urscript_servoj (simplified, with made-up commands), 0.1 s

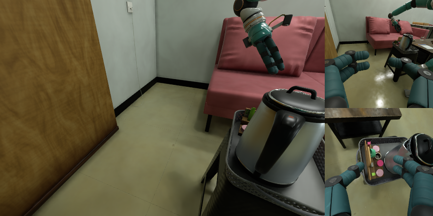R joints 69 105 -70 76 110 -100 -121, 276 -613 217, -66 10 -75, -20 93 30, 59, tips 0 -39 146, 12 37 147, -12 38 147. L joints 87 92 -96 87 21 73 136, 480 274 267, 11 -99 -6, -99 -11 4, 34, tips 0 26 130, 12 -25 131, -12 -25 130. Torso joints 281. Base. Head -39 32. Camera 154 -56 342, 66 -54 -52, -63 -78 0
right: servoj([1.2040, 1.8301, -1.2291, 1.3288, 1.9248, -1.7504, -2.1181])
right: rq_move(135)
right: set_thumb([0.000, -0.039, 0.146])
right: set_index([0.012, 0.037, 0.147])
right: set_middle([-0.012, 0.038, 0.147])
left: servoj([1.5141, 1.5980, -1.6717, 1.5257, 0.3650, 1.2819, 2.3658])
left: rq_move(186)
left: set_thumb([0.000, 0.026, 0.130])
left: set_index([0.012, -0.025, 0.131])
left: set_middle([-0.012, -0.025, 0.130])
set_torso([0.281])
set_base([0.000, 0.000, 0.0000])
set_head([-0.6804, 0.5515])

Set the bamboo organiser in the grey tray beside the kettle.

right: servoj([1.2368, 1.8291, -1.1987, 1.3156, 1.9140, -1.8170, -2.1074])
right: rq_move(134)
right: set_thumb([0.000, -0.039, 0.145])
right: set_middle([-0.012, 0.037, 0.147])
left: rq_move(185)
left: set_index([0.012, -0.026, 0.131])
set_base([0.000, 0.000, -0.0001])
